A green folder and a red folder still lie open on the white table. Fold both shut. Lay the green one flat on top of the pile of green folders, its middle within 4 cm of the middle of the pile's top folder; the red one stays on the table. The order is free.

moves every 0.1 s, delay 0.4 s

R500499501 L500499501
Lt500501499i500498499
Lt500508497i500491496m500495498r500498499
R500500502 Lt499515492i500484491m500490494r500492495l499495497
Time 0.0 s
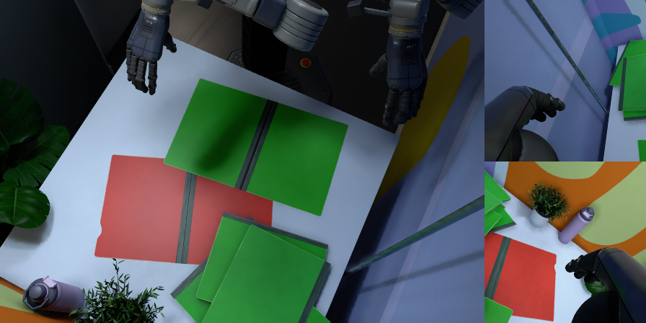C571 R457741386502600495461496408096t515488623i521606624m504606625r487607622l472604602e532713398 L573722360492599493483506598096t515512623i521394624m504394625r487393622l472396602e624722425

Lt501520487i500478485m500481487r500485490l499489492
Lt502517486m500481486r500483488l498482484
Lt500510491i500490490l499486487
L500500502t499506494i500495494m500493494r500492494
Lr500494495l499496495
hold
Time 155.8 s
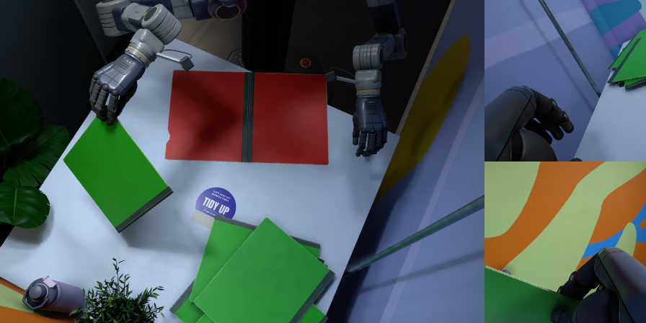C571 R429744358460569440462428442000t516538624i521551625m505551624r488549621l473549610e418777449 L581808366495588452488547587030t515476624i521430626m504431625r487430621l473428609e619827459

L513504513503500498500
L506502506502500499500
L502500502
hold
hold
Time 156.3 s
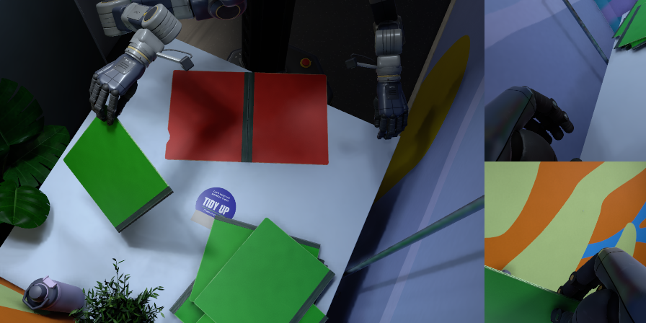C571 R429744358460569440462428442000t516538624i521551625m505551624r488549621l473549610e418778449 L599813381502592462492538592030t515476624i521430626m504431625r487430621l473428609e620832473

R501497502 L501497501
R501491502e500492499 L501492501e500492500
R501484502e500484500 L500485501e499484502
R501477502e500479499 L500479502e500479500
R500473502e500476497 L501474502e504477495
R500476501e500477498 L501476501e503478496
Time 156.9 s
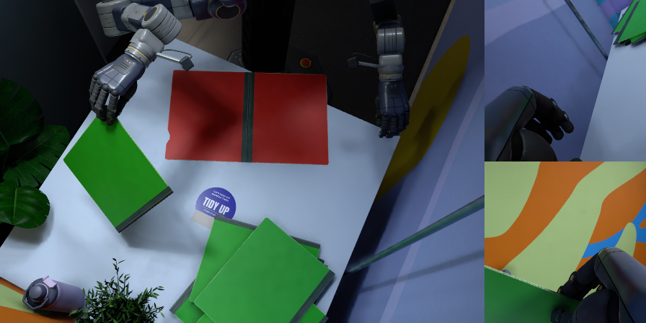C571 R429744358460569440462428442000t516538624i521551625m505551624r488549621l473549610e418777449 L600813382503593463492537592030t515476624i521430626m504431625r487430621l473428609e620832474

R501478501e500479499 L501479500e501479499
R501479502e500481499 L501480501e499480501
R501479502e500480499 L500480502e499480501
R501479502t502517494m500498499e500480499 L501479501e500480500
R501479502e500480499 L501479501e500480500
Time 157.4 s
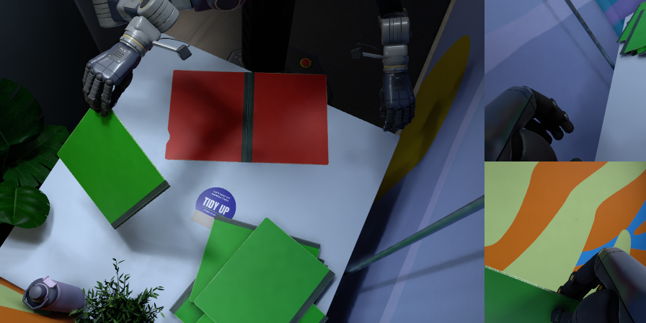C571 R429733358460569440462428442000t516538624i521551625m505551624r488549621l473549610e417766448 L600801382503593463492537592030t515476624i521430626m504431625r487430621l473428609e621821473

R501481502e500481500 L501482501e499481502
R501486501e501485502 L500487501e495484506
hold
R500498502
hold
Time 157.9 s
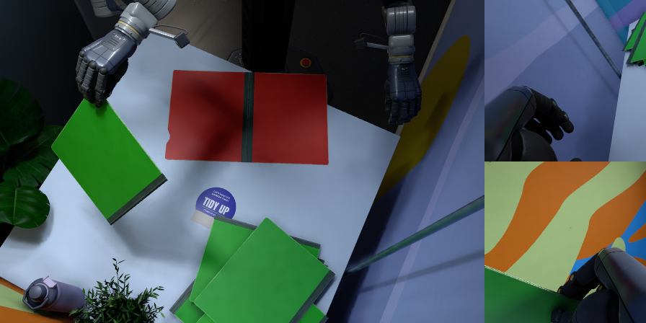C571 R429721358460569440462428442000t515538624i521551625m505551624r488549621l473549610e417755448 L600790382503593463492537592030t515476624i521430626m504431625r487430621l473428609e621809473

L501498501
hold
R502499502
R505501501e501506494
R509503499499498501500e504511489
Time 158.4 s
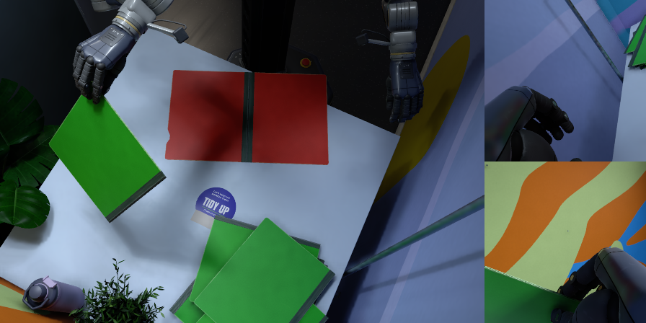C571 R429718358460569440462428442000t515537624i521551625m505551624r488549621l473549610e418751449 L600787382503593463492537592030t515476624i521430626m504431625r487430621l473428609e620805474

R516506496498497501500e507521482
R523510494497496501500e512528476
R530515491496495502500
R535518490495494502500
R537518490495493502500
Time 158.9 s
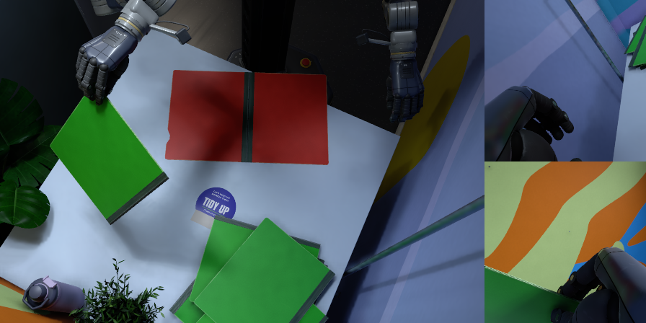C571 R431719357460569439463428442000t515537624i521551625m505551624r488549621l473549610e418754447 L600787382503593463492537592030t515476624i521430626m504431625r487430621l473428609e620805474

R537518490495493502500
R537519489496493502500e512517489
R537519489496493501500e512516490
R537519489495493501500e514518491
R537519489495493502500e515519492
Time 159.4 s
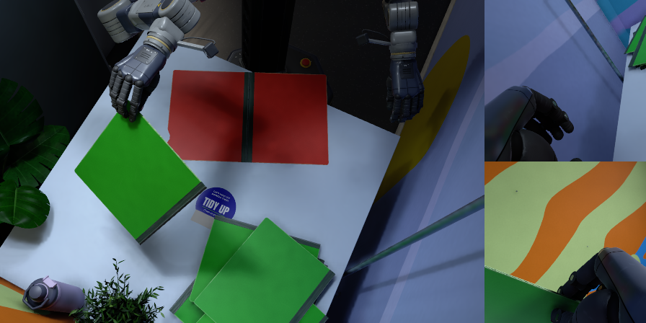C571 R447728351465563431471422444000t515537624i521551625m505551624r488549621l473549610e424767437 L600787382503593463492537592030t515476624i521430626m504431625r487430621l473428609e620805474

R535519488495494502500e516519493
R533520487495494501500e516519494
R532520487494494501500e516519497
R530521486494494502500e516518499
R528521485494494501500e516517500
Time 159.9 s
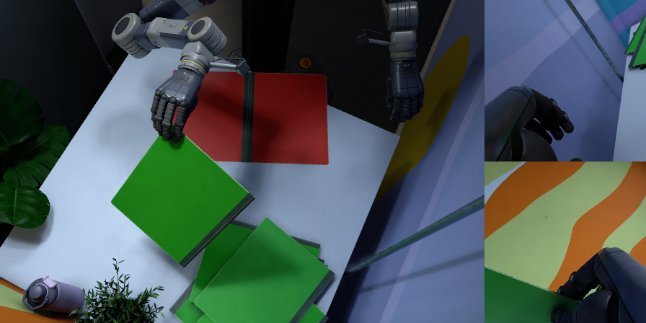C571 R466738344472557423480418447000t515537624i521551625m505551624r488549621l473549610e432777432 L600787382503593463492537592030t515476624i521430626m504431625r487430621l473428609e620805474

R527522485494494501500e516516500
R527522485493495501500e516514500
R527522485493495501500
R527522486494495501500
R526522486494495501500
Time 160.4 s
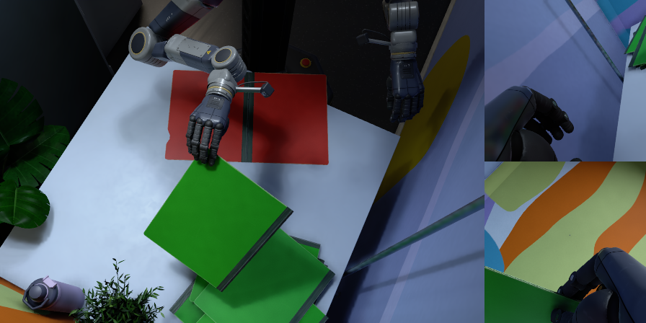C571 R486751335480547414489412454000t515537624i521551625m505551624r488549621l473549610e441787430 L600787382503593463492537592030t515476624i521430626m504431625r487430621l473428609e620805474

R523521486494495501500
R519521488495496501500e509504493
R513521489495497500500e507502494
R509521490495498500500e506502495
R506522492496499500500e506501495
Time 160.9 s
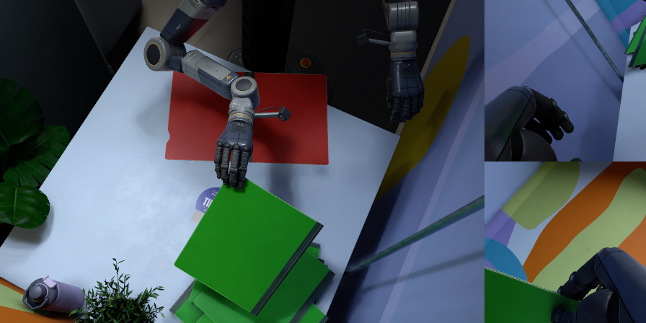C571 R499762326487538408494408462000t515537624i521551625m505551624r488549621l473549610e450794429 L600787382503593463492537592030t515476624i521430626m504431625r487430621l473428609e620805474

R504521493497499500500
R503521493497499500500
R503521494497500500500
R504521496499500500500
R504521498501500500500
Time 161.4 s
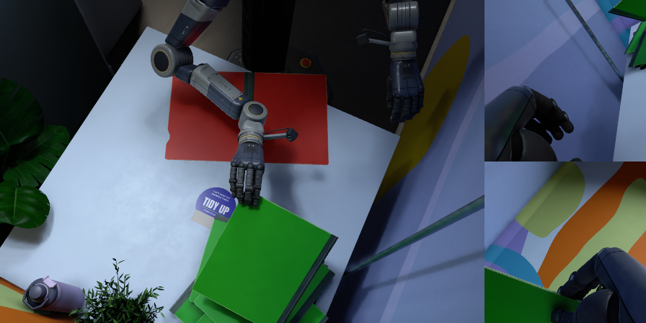C571 R508775319492530405498404470000t515537624i521550625m505551624r488549621l473549610e454796427 L600787382503593463492537592030t515476624i521430626m504431625r487430621l473428609e620805474

R504522500502500500500
R503522503504500500500
R503522504505500500500
R503522505506500500500
R503522505506500499500i498484493r500498499
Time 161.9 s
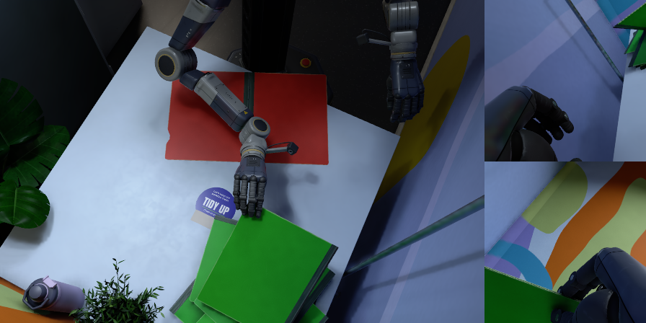C571 R510789315493527404498404473000t515537624i521550625m505551624r488549621l473549610e456797425 L600787382503593463492537592030t515476624i521430626m504431625r487430621l473428609e620805474

R502523505507500499500
R502524504507500500500
R501523504507500500500
R501521504506500500500
R500520503506501500500t502519493i498487493e502501500
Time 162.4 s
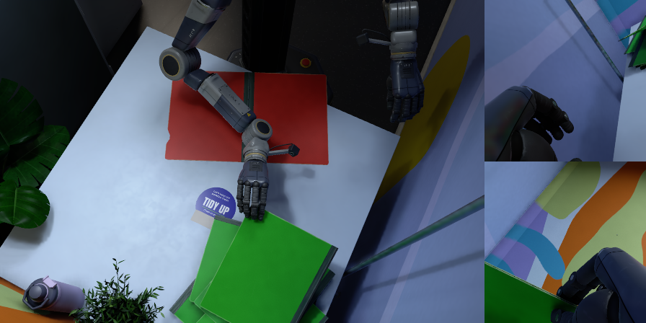C571 R512800316493535407498406465000t515537624i521550625m505550624r488548621l473549610e459799428 L600787382503593463492537592030t515476624i521430626m504431625r487430621l473428609e620805474

R500520502506500501500
R500518501506500501500
R501517501506500501500i493486493
R501517501506499501500 L500500501
R501515500506499501500
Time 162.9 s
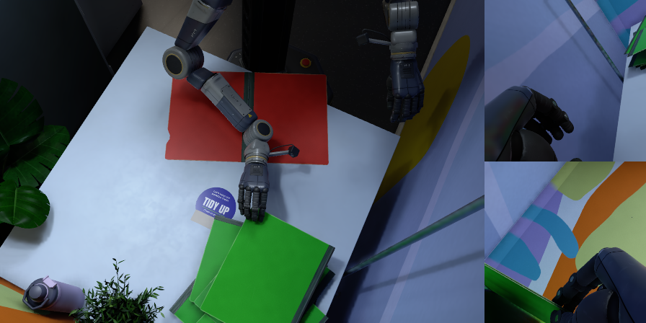C571 R513815319493547412497412453000t516536625i523549625m505550624r487548621l473549610e460801430 L600787382503593463492537592030t515476624i521430626m504431625r487430621l473428609e620805474

R500512500505500501500
R499508500504501501500i498485493
R499506500504501500500
hold
Ri502487495r501498499
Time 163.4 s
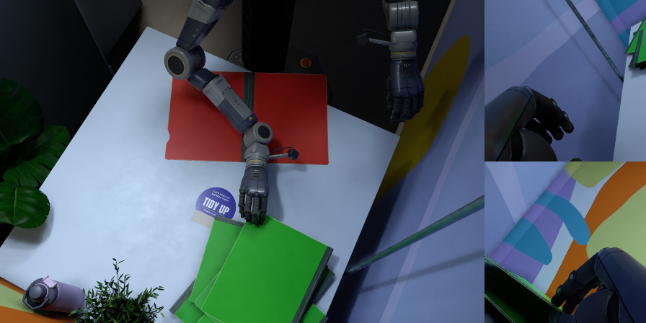C571 R513824319493554416498416446001t516535625i522551625m505552624r487549621l473549610e462802430 L600787382503593463492537592030t515476624i521430626m504431625r487430621l473428609e620805474

R499501500503500500500
hold
Rt501517495i501489496m500497499r500499499
R499503500t500506499i501496499m500499500r500499500
R499506500504501499500t500499500i499501500m500501500r500501500l500501500
